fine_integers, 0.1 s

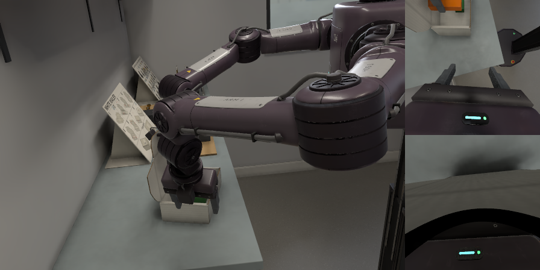R 555 29 972, 0 -1 -100, 0 -100 1, 53. L 455 244 1030, 2 -41 -91, -100 6 -5, 80. Base. Camera 267 874 1476, 23 -90 -38, -97 -21 -8
55492,2888,97231,31361,-29,24,5268,45546,24367,103018,19285,-20757,4639,7980,0,0,0

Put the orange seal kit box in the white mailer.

55625,2949,93431,31362,-25,66,4126,45575,24363,103012,19292,-20764,4631,7980,-2,-4,3
